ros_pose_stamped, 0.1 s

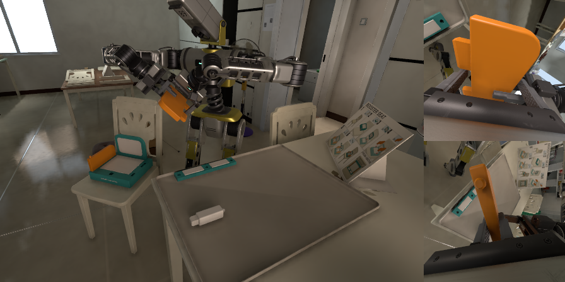R 409 -17 1103, -27 66 -69, -28 64 72, 20. L 438 12 1094, -6 -74 -67, 27 -66 71, 109. Base. Camera 1109 437 1335, -83 -33 -46, -38 92 2
right_pose: {position: {x: 0.4091, y: -0.0169, z: 1.1029}, orientation: {x: 0.185, y: -0.902, z: -0.384, w: 0.074}}
right_gripper: {position: 0.0196}
left_pose: {position: {x: 0.4383, y: 0.0123, z: 1.0940}, orientation: {x: 0.906, y: 0.112, z: -0.084, w: 0.400}}
left_gripper: {position: 0.1092}
base: {forward: 0.0000, left: 0.0000, turn_left: 0.000}

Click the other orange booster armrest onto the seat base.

right_pose: {position: {x: 0.4124, y: -0.0255, z: 1.0929}, orientation: {x: 0.185, y: -0.902, z: -0.384, w: 0.073}}
right_gripper: {position: 0.0004}
left_pose: {position: {x: 0.4394, y: 0.0207, z: 1.1030}, orientation: {x: 0.906, y: 0.112, z: -0.084, w: 0.400}}
base: {forward: -0.0001, left: 0.0000, turn_left: 0.000}
